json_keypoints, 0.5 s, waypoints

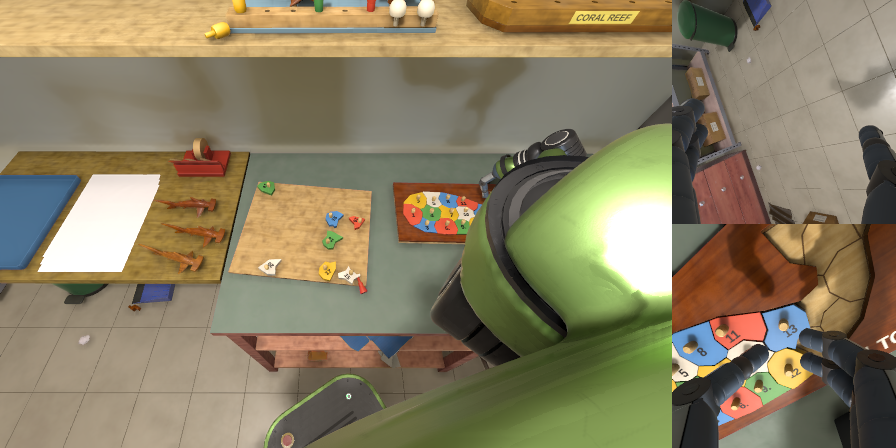R 335 -764 93, 0 0 -100, -89 -45 0, 26, tips 0 -22 146, 12 21 147, -12 21 147. L 189 525 3, 59 14 -80, -72 -36 -60, 126, tips 0 75 145, 12 -74 147, -12 -74 147. Base. Head -32 56. Camera 92 -39 819, 47 -30 -83, -53 -85 0
{"right": {"points": [335.5, -763.3, 213.1, 355.9, -753.5, 93.1, 314.8, -774.2, 93.2], "thumb": [0.0, -22.0, 145.8], "index": [11.5, 21.3, 147.0], "middle": [-11.5, 21.1, 146.7]}, "left": {"points": [117.6, 508.5, 98.3, 135.9, 499.0, -40.7, 241.1, 551.0, 46.4], "thumb": [0.0, 75.2, 145.4], "index": [11.5, -74.1, 146.5], "middle": [-11.5, -74.1, 146.5]}, "base": [0.0, 0.0, 0.000], "head": [-0.557, 0.977]}

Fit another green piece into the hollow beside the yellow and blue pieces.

{"right": {"points": [334.3, -764.6, 245.5, 355.3, -753.8, 125.6, 314.0, -774.5, 125.4], "index": [11.5, 21.9, 146.9], "middle": [-11.5, 21.5, 146.6]}, "left": {"points": [117.6, 508.5, 98.3, 135.8, 498.8, -40.7, 241.0, 551.0, 46.3]}, "base": [0.1, 0.1, 0.000]}
